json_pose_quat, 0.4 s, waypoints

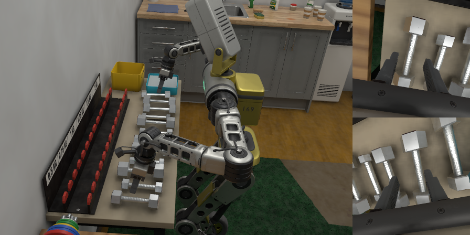R 314 -344 99, 25 19 -95, -4 -98 -21, 46. L 349 396 97, 24 -2 -97, -6 -100 0, 46. Base. Camera 223 1333 942, 0 -86 -52, -100 -3 5
{"right": {"position": [0.314, -0.344, 0.099], "rotation": [0.102, -0.987, 0.031, -0.122], "gripper": 0.046}, "left": {"position": [0.349, 0.396, 0.097], "rotation": [0.004, 0.992, -0.032, 0.122], "gripper": 0.046}, "base": [0.000, 0.000, 0.000]}

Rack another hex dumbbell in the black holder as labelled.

{"right": {"position": [0.315, -0.344, 0.021], "rotation": [0.102, -0.987, 0.030, -0.122]}, "left": {"position": [0.349, 0.395, 0.018], "rotation": [0.004, 0.992, -0.037, 0.123]}}
